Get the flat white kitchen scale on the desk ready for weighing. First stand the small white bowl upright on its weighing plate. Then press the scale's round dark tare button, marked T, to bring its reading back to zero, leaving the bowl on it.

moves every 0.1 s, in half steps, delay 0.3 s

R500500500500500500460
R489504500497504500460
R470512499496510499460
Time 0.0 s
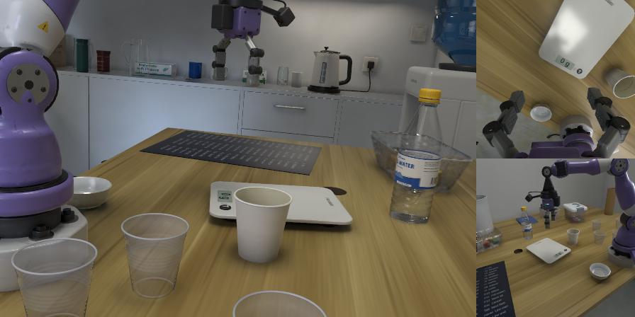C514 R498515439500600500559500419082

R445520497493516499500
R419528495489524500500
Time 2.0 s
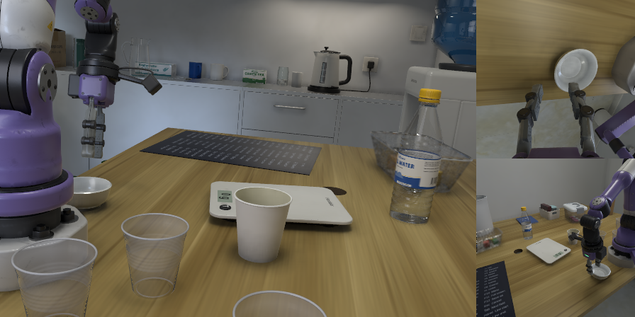C514 R442546433500596473501473404036

R503534489
R503528491
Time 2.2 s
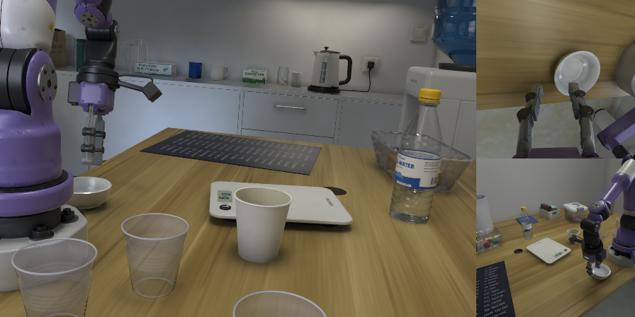C514 R442549432500596473501473404036

R500516494
hold
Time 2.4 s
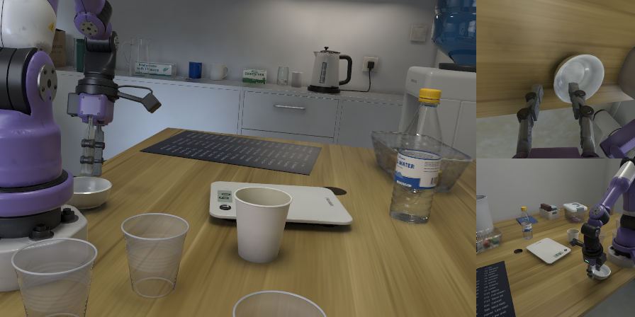C514 R443553431500596473501473404036

hold
R500498500500500500482
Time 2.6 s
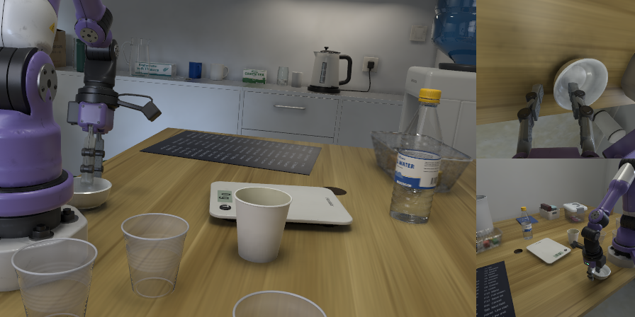C514 R443556430500596473501473404030

hold
hold
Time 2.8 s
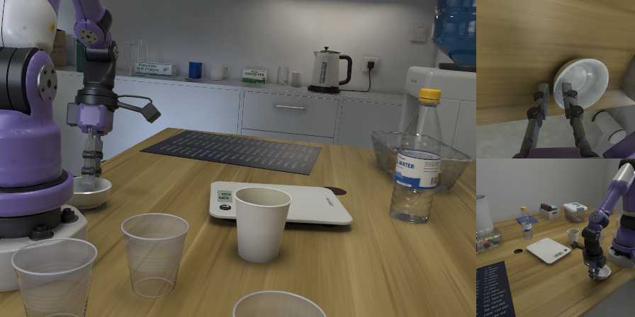C514 R443556430500596473501473404018

hold
hold
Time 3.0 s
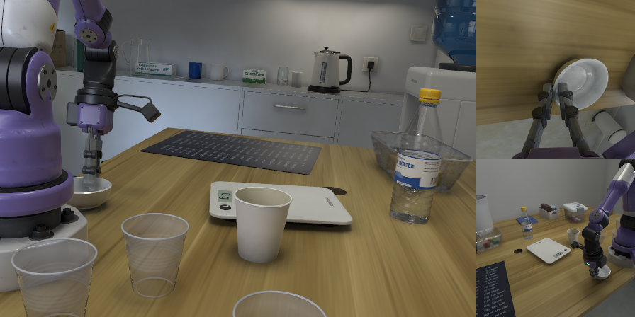C514 R443556430500596473501473404004

R504488501
R507474501
R510460501
R511450503
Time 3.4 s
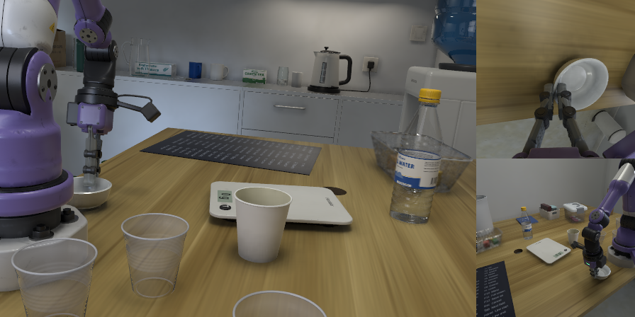C514 R443556430500596473501473404004

R510456501
R507470501
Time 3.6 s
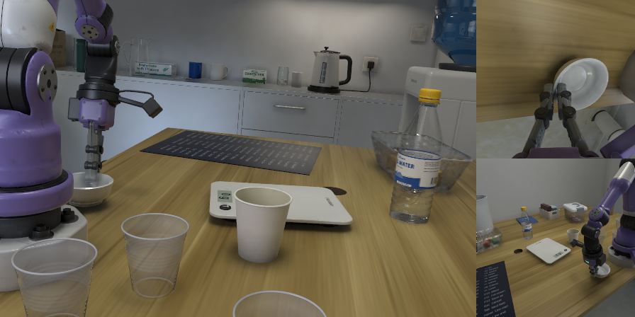C514 R443553430500596473501473404003

R503486500
hold
